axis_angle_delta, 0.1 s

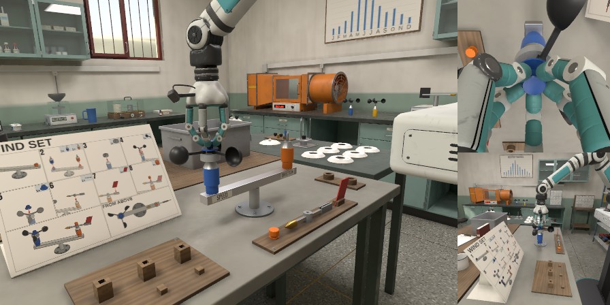R 617 192 240, 0 0 -100, 64 -77 0, 19, tips 0 -18 145, 17 -5 145, 10 14 145, -10 14 146, -16 -5 146. Base. Camera -9 616 380, 77 -60 -22, -62 -79 -3

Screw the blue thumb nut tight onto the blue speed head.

position: 0.0 0.0 -0.2; rotation: 0.00 0.00 -1.00 25.2; gripper: 0.4; thumb: 0.0 1.1 -0.7; index: -1.8 0.5 -1.1; middle: -1.3 -1.3 -1.0; ring: 1.2 -1.5 -1.1; little: 1.8 0.5 -1.1
base: 0.0 0.0 0.0
